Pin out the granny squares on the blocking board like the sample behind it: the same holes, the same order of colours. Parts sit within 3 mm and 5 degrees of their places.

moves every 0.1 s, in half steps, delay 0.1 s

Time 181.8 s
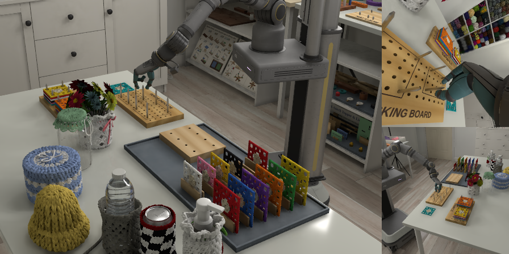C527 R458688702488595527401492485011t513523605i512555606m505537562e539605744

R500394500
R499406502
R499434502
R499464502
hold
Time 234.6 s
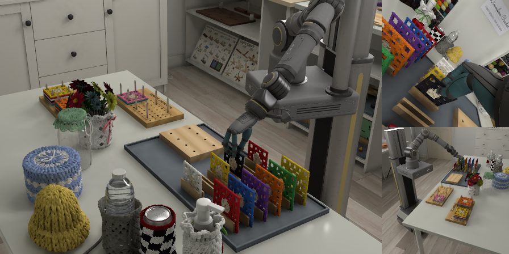C527 R531681573483598489418480447002t513529605i518543606m503545604e598600649

R459362548508504486500
R434380580510512476500
R411422614505526463500
R401460631496542455500
R403490637483558449500
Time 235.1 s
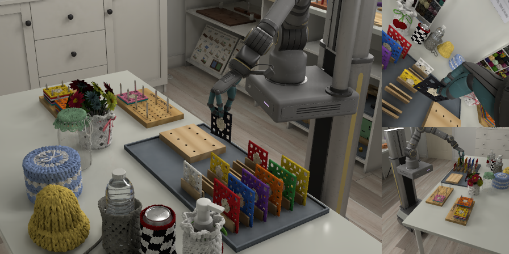C527 R520659587498600494411495455002t512529605i518542605m503545605e585585663

R409506633472568449500
R415514629465574450500
R421514627462574453500
R425514627461574455500t502510497i499499499
R429516628458572456500
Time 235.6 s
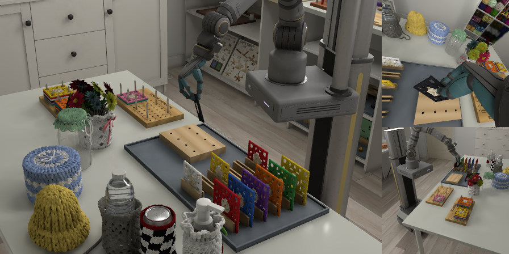C527 R502661614525591466404526500002t512529605i518542605m503545605e574580675

R432518630457572457500
R437516630454572460500
R441516631453574462500
R442518632453576462500
R445518631453578462500
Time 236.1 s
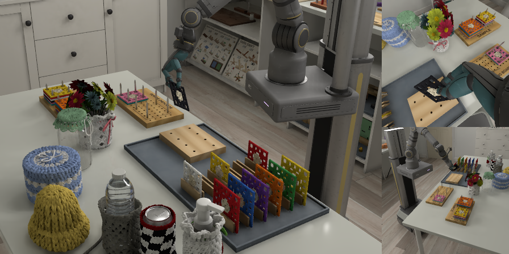C527 R487664643517562423430563535002t512529605i517543605m503545605e565580685

R448518630452580464500
R450518629452584466500e462512516
R450518629453588468500
R452518625453592468500
R450516624452594470500
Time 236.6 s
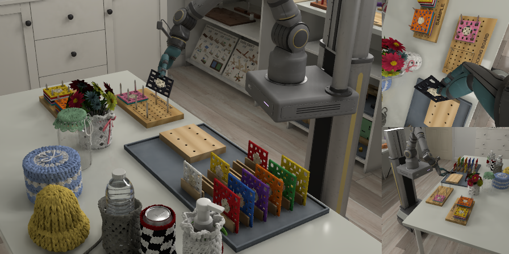C527 R476666667480534408470587539002t512529605i517543606m503545605e558581688

R448516628451596472500
R444520633451596477500
R438530637457588483500
R436544636466574492500
R445564611479550497500
